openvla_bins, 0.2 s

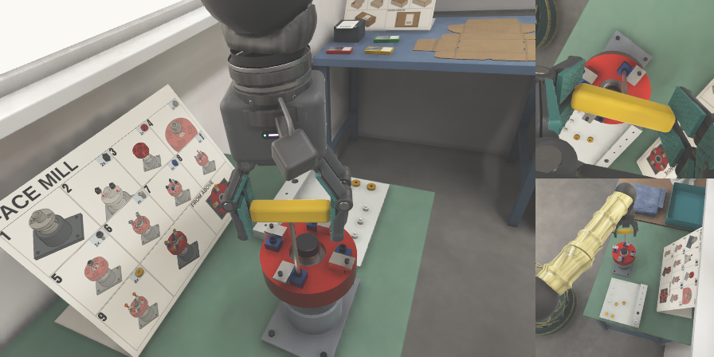R 24 40 364, 14 78 61, -98 2 19, 83. Base. Camera 522, -14 -78 -61

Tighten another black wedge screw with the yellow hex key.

127 128 128 139 192 178 165 128 128 128
